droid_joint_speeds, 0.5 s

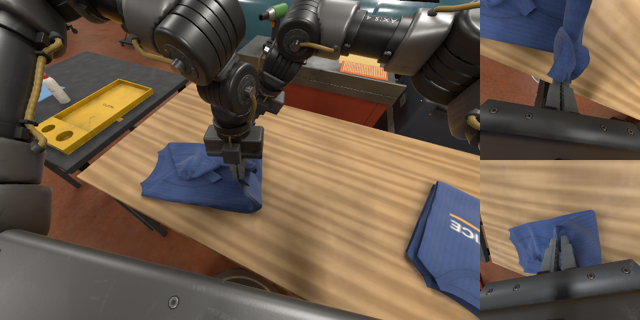R joints 107 1 -97 79 -65 11 -10, 581 75 196, 17 33 -93, 9 -94 -32, 6. L joints 121 15 -99 128 -63 25 31, 361 67 207, -9 -9 -99, 6 -99 9, 3. Torso joints 671. Base. Head 12 52. Camera 125 15 561, 61 13 -78, 20 -98 0

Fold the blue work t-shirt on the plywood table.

[-0.01, 0.25, 0.03, 0.24, -0.05, -0.09, 0.14, 0.94, -0.02, -0.18, 0.01, -0.18, -0.01, 0.04, -0.17, 1.00, 0.000, 0.000, 0.000, 0.185, 0.00, 0.00]
